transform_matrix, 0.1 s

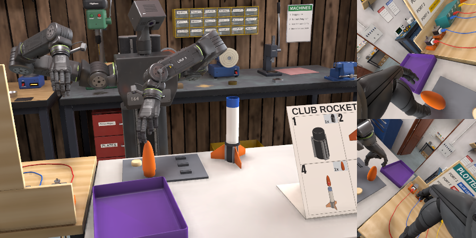R 440 -317 286, 0 0 -100, 100 0 0, 81, tips 13 -10 103, 18 89 104, 3 90 105, -11 90 102, -24 88 86. L 585 -79 148, -1 0 -100, -91 42 1, 60, tips 13 -2 104, 20 -75 105, 5 -76 106, -8 -34 55, -18 -32 50. Base. Camera 1682 -209 533, -94 20 -29, 22 97 -3
right matrix: 0.000 1.000 -0.002 0.440 1.000 0.000 0.000 -0.317 0.000 -0.002 -1.000 0.286; gripper: 0.081; thumb: 0.013 -0.010 0.103; index: 0.018 0.089 0.104; middle: 0.003 0.090 0.105; ring: -0.011 0.090 0.102; little: -0.024 0.088 0.086
left matrix: -0.424 -0.906 -0.005 0.585 -0.906 0.424 0.003 -0.079 0.000 0.006 -1.000 0.148; gripper: 0.060; thumb: 0.013 -0.002 0.104; index: 0.020 -0.075 0.105; middle: 0.005 -0.076 0.106; ring: -0.008 -0.034 0.055; little: -0.018 -0.032 0.050
base: 0.000 0.000 0.000

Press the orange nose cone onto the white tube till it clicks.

right matrix: 0.000 1.000 -0.002 0.440 1.000 0.000 -0.001 -0.317 -0.001 -0.002 -1.000 0.286; middle: 0.003 0.089 0.105
left matrix: -0.424 -0.906 -0.005 0.585 -0.906 0.424 0.003 -0.079 0.000 0.005 -1.000 0.148; gripper: 0.061; middle: 0.005 -0.075 0.106
